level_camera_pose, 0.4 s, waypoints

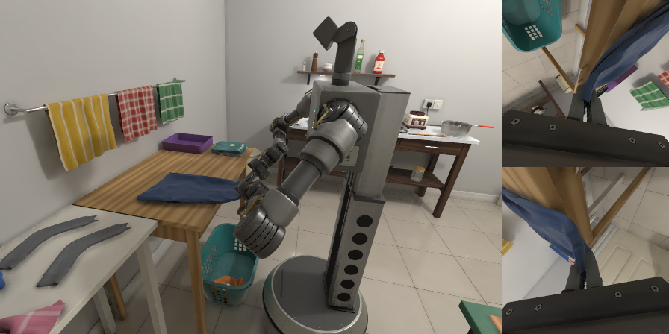R -13 574 1055, -68 51 -52, 67 73 -16, 5. L -35 574 942, -37 51 78, -67 -73 15, 7. Base. Camera 714, 1 42 91, 100 -2 0
R497644514432551448567573484005 L491643486463551578433427515007 B500500500

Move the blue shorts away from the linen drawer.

R511640505461570441592533478000 L505640477492570571408467522007
